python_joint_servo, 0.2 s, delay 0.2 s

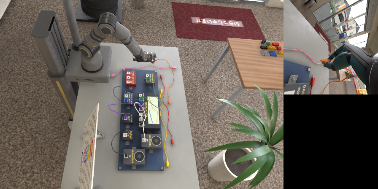R joints 28 24 24 126 -83 -31 14, 488 74 132, 40 4 -92, 42 88 22, 2, tips 15 28 105, 13 48 106, 6 38 52. Torso joints 581. Base. Camera 275 -852 1184, 10 51 -85, 99 -1 11
arm.servo_j([0.491, 0.413, 0.410, 2.205, -1.447, -0.548, 0.240])
arm.gripper.move(0.002)
arm.move_thumb(0.015, 0.028, 0.105)
arm.move_index(0.013, 0.048, 0.106)
arm.move_middle(0.006, 0.038, 0.052)
torso.move(0.581)
base.move(0.000, 0.000, 0.000)

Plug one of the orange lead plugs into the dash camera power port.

arm.servo_j([0.604, 0.348, 0.303, 2.360, -1.477, -0.654, -0.314])
arm.gripper.move(0.000)
arm.move_thumb(0.016, 0.055, 0.093)
arm.move_index(0.019, 0.021, 0.092)
arm.move_middle(0.006, 0.038, 0.053)
